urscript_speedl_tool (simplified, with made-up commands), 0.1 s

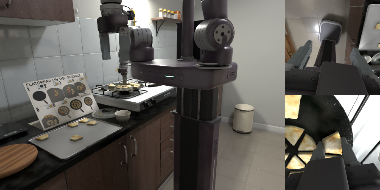R -153 302 1542, 1 99 13, 0 -13 99, 42. L -90 39 632, 0 100 0, -68 0 74, 94. Base. Camera 464, -1 26 97, 100 4 0

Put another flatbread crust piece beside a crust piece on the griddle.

right: speedl(in_tool([-0.001, 0.002, 0.006, 0.03, 0.00, 0.00]), a=5)
right: rq_move(101)
left: speedl(in_tool([0.000, 0.000, 0.000, 0.00, 0.00, 0.00]), a=5)
left: rq_move(0)
set_base([0.000, 0.000, 0.00])
